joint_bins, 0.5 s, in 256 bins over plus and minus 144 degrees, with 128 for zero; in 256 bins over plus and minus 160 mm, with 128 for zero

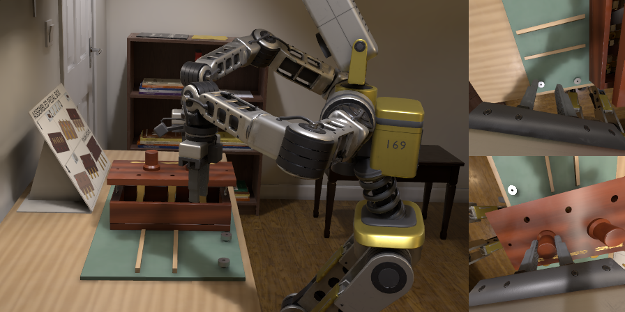R joints 117 -13 -110 66 -54 79 -36, 412 130 172, -1 0 -100, 96 29 -1, 31. L joints 120 81 -108 121 100 -98 -148, 341 344 165, 0 0 -100, -14 -99 0, 34. Torso joints 349. Base. Camera 27 1531 614, 19 -94 -28, -98 -21 5

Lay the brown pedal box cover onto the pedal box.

128 128 128 128 128 127 129 1 128 129 128 128 127 128 125 78 128 128 128 128
